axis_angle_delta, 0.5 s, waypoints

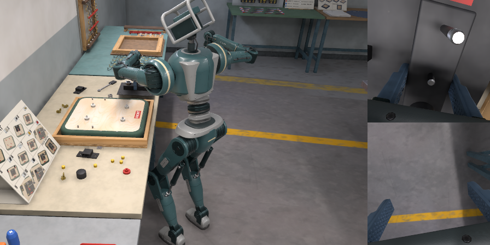R 294 -455 186, 0 0 -100, 71 70 0, 110. L 537 -29 72, -1 0 -100, -70 71 1, 56. Base. Camera -1156 1284 1030, 60 -63 -50, -71 -70 4

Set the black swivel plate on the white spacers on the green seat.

right position: -0.1 0.0 0.0; rotation: -0.33 -0.94 0.02 0.1
left position: -5.4 10.3 6.8; rotation: -0.85 -0.48 0.20 0.3; gripper: 4.4
base: 0.0 0.0 0.0
